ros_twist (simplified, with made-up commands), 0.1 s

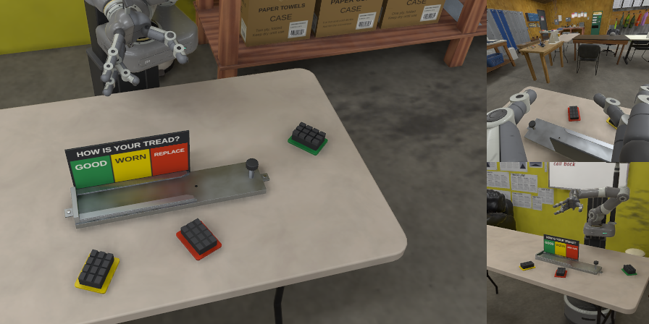R 515 -180 420, 96 2 -29, -1 -100 -9, 107, tips 0 -71 176, 30 124 158, 0 60 178, -30 124 158. Base. Camera 1528 -684 1301, -54 42 -73, 57 82 5

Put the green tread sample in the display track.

twist: {linear: {x: 0.030, y: 0.195, z: -0.128}, angular: {x: -0.16, y: 0.40, z: 0.40}}
gripper: {position: 0.096}
thumb: {thumb_x: 0.000, thumb_y: 0.023, thumb_z: 0.001}
index: {index_x: 0.000, index_y: 0.000, index_z: 0.000}
middle: {middle_x: 0.000, middle_y: 0.000, middle_z: 0.000}
ring: {ring_x: 0.000, ring_y: 0.000, ring_z: 0.000}
cmd_vel: {linear: {x: 0.000, y: 0.000}, angular: {z: 0.00}}
